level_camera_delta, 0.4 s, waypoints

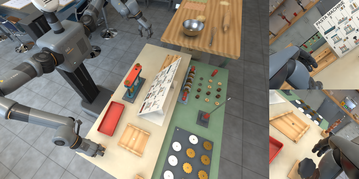R -263 767 86, -1 100 0, 90 1 -43, 69, tips 17 4 124, 28 90 124, 6 90 125, -13 40 66. L 51 573 848, 0 100 1, -90 0 43, 36, tips 17 -21 123, 26 -73 124, 6 -73 124, -13 -40 66. Base. Camera 857, -4 85 53, 100 5 0

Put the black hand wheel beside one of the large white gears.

R500505500500500500501t500500500i500500500m500500500r500500500 L500500500500500500499t500500500i499501500m500500500r500500500 B500500501
